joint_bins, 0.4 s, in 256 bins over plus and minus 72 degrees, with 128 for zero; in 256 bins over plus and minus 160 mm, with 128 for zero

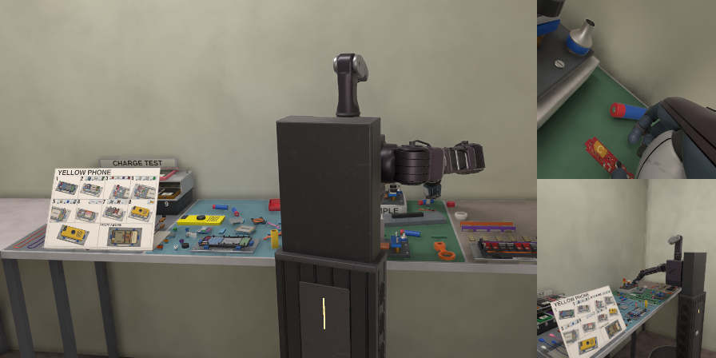R joints 82 26 -103 64 65 -43 44, 661 -107 19, -1 0 -100, 99 17 -1, 18, tips 14 18 90, 14 60 91, 5 37 62, -8 34 56, -18 33 50. Torso joints 611. Base. Camera -1311 -443 669, 86 43 -26, 44 -90 -5

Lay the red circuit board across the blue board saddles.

127 128 128 127 128 129 128 57 128 128 128 128 128 128 128 128 128 128 128 128 128 128 128 128 128 128 128
